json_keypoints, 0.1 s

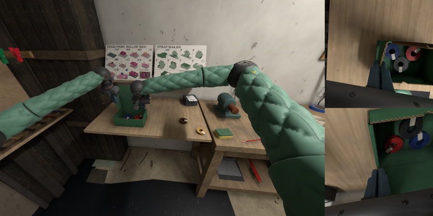R 842 29 138, 49 -7 -87, 12 99 -1, 2. L 893 230 171, 24 -8 -97, -34 -94 -1, 2. Base. Head -8 31. Camera 155 -10 540, 84 -12 -52, -14 -99 0
{"right": {"points": [783.0, 36.7, 242.1, 841.0, 17.5, 138.3, 843.7, 39.6, 138.0]}, "left": {"points": [863.7, 239.1, 287.2, 889.4, 219.4, 171.1, 896.9, 240.2, 171.4]}, "base": [0.0, 0.0, 0.000], "head": [-0.141, 0.540]}

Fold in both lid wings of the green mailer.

{"right": {"points": [787.4, 55.1, 242.5, 841.9, 28.1, 138.4, 848.3, 50.7, 138.6]}, "left": {"points": [860.7, 227.9, 287.2, 888.8, 209.7, 171.3, 893.2, 232.7, 171.1]}, "head": [-0.138, 0.540]}
